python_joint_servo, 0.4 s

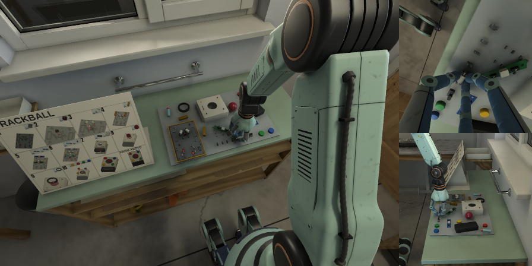R joints 13 28 116 5 26 -17, 397 -99 27, -1 0 -100, 100 0 -1, 7, tips 0 -20 147, 7 4 147, -5 4 148. Torso joints 172. Base. Head -17 57. Camera 46 189 698, 52 -16 -84, -30 -95 0
arm.servo_j([0.221, 0.494, 2.018, 0.086, 0.451, -0.291])
arm.gripper.move(0.007)
arm.move_thumb(0.000, -0.020, 0.147)
arm.move_index(0.007, 0.004, 0.147)
arm.move_middle(-0.005, 0.004, 0.148)
torso.move(0.172)
base.move(0.000, 0.000, 0.000)
head.move(-0.301, 0.999)

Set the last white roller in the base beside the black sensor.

arm.servo_j([0.217, 0.455, 2.020, 0.078, 0.486, -0.308])
arm.gripper.move(0.000)
arm.move_thumb(0.000, -0.015, 0.145)
arm.move_index(0.002, 0.001, 0.144)
arm.move_middle(0.002, -0.001, 0.144)
